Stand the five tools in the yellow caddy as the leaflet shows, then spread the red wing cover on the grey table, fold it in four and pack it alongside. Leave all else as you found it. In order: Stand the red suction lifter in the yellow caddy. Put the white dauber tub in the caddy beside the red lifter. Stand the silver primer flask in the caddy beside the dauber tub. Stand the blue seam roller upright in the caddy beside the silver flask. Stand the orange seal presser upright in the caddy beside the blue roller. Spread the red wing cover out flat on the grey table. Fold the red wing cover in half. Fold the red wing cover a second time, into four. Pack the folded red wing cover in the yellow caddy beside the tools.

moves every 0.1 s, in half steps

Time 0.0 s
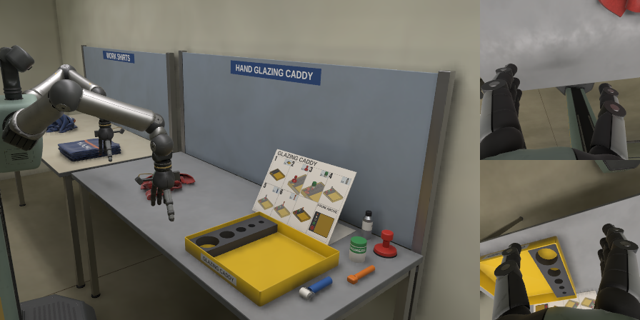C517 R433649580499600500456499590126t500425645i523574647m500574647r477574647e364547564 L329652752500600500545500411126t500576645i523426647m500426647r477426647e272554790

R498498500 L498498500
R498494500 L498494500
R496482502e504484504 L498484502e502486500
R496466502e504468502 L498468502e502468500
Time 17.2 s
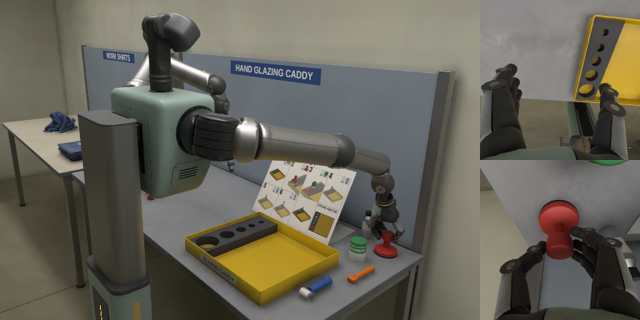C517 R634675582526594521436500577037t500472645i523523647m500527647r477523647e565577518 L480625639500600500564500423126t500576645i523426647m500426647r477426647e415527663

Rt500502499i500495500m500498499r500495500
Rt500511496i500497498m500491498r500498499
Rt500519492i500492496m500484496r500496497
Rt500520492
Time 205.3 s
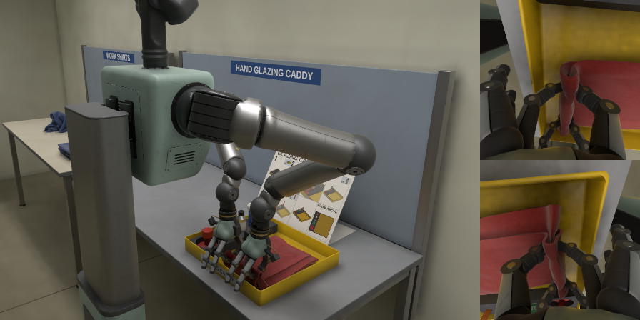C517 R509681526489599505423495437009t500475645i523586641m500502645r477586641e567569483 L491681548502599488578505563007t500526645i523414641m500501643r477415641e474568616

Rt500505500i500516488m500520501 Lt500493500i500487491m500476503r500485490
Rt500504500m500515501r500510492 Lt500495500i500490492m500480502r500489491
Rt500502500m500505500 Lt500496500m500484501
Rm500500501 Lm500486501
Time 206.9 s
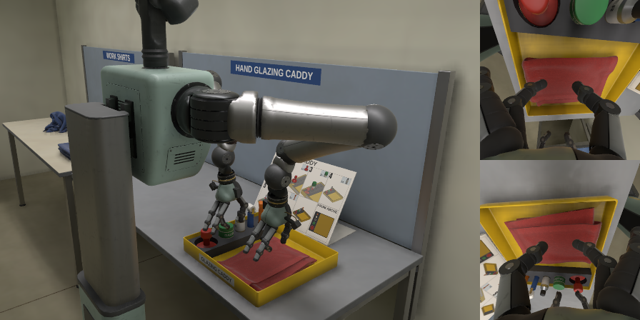C517 R529652527503599516423513438039t500471645i523602629m500528647r477602630e571547467 L496652568517599500577487563040t500529645i523398629m500471647r477398629e467543629

R582454500507500489500e491462431 L514454584509500491500
R582454500507500489500e491472433 L514454582509500491500
R579456498507502491500e488474439 L514456580507498491500
R575460497507502491500 L515460576507498491500
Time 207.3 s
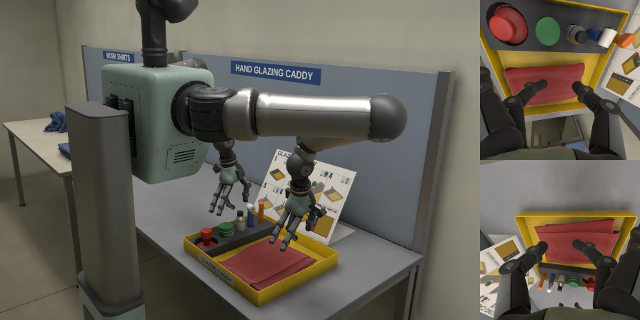C517 R546643527510597521424521439039t500471645i523602629m500528647r477602630e569539452 L499643584523597505575479562040t500529645i523398629m500472647r477398629e453533638

R560468498507500493500 L508470561507500493500
R542474500505500494500 L506476543505500494500
R522486498502500496500 L502486524
L501494508502500498500
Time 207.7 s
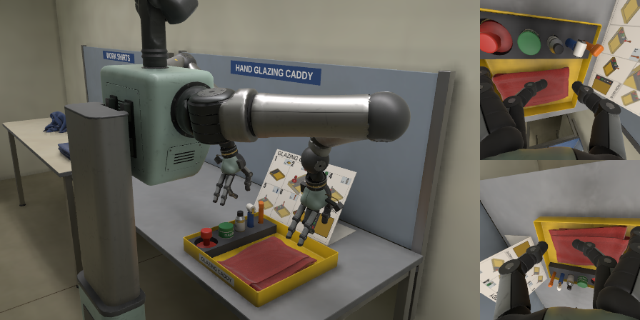C517 R558637527514596525425527440039t500471645i523602629m500528647r477602630e567538444 L501637596527596509574473562040t500529645i523398629m500472647r477398629e444530641

hold
hold
hold
L496498500
hold
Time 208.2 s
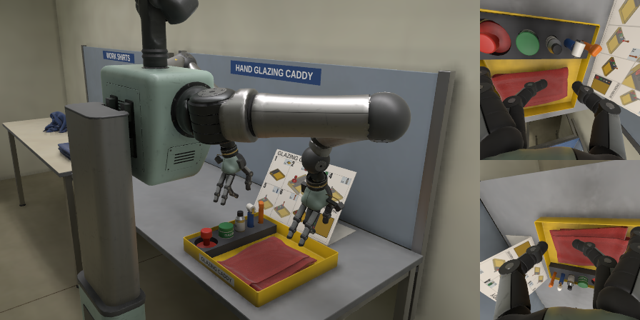C517 R558637527515596525425527440039t500471645i523602629m500528647r477602630e567538444 L501637596528596510574472561040t500529645i523398629m500472647r477398629e445530641

R496498500 L496498502
hold
hold
hold
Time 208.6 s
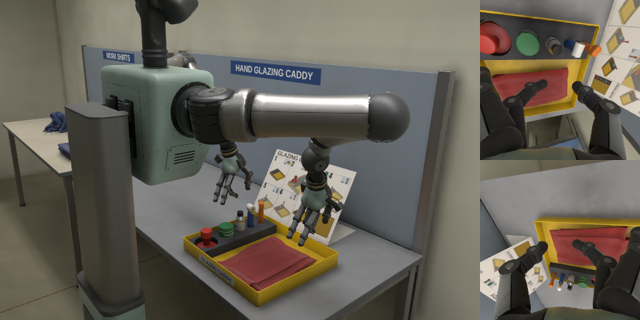C517 R558637527515596525425527440039t500471645i523602629m500528647r477602630e567538444 L501637597528596510574472561040t500529645i523398629m500472647r477398629e444530641

hold
hold
hold
hold
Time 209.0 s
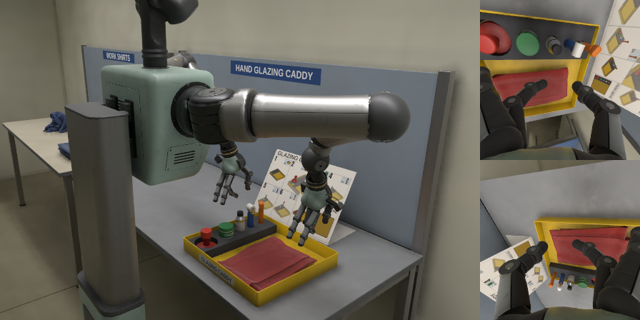C517 R558637527515596525425527440039t500471645i523602629m500528647r477602630e567538444 L501637597528596510574472561040t500529645i523398629m500472647r477398629e444530641

hold
hold
hold
hold
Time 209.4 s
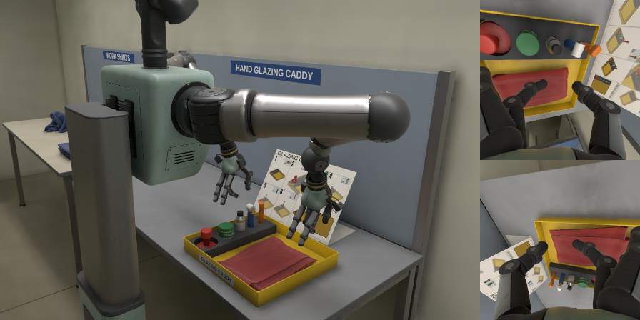C517 R558637527515596525425527440039t500471645i523602629m500528647r477602630e567538444 L501637597528596510574472561040t500529645i523398629m500472647r477398629e444530641

done
